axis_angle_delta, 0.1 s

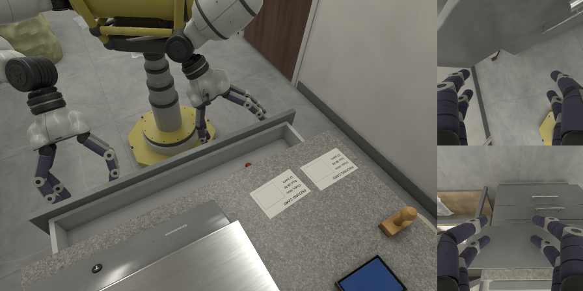R 810 11 749, 52 33 -79, -53 85 0, 113, tips 29 -69 235, 29 69 234, -29 69 234, -29 -69 234. L 501 421 706, 20 51 -84, 19 -86 -47, 202, tips 29 117 235, 29 -117 235, -29 -117 235, -29 117 234. Camera 1162 427 1439, -61 -6 -79, -8 100 -1

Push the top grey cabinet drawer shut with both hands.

right position: 0.5 0.2 -0.3; rotation: 0.54 -0.82 0.19 2.5; gripper: 11.4; thumb: 0.0 0.0 0.0; index: 0.0 0.1 0.0; middle: 0.0 0.1 0.0; ring: 0.0 -0.1 0.0
left position: 1.3 0.5 -1.3; rotation: 0.81 -0.29 -0.50 4.0; index: 0.0 0.0 0.0; middle: 0.0 0.0 0.0
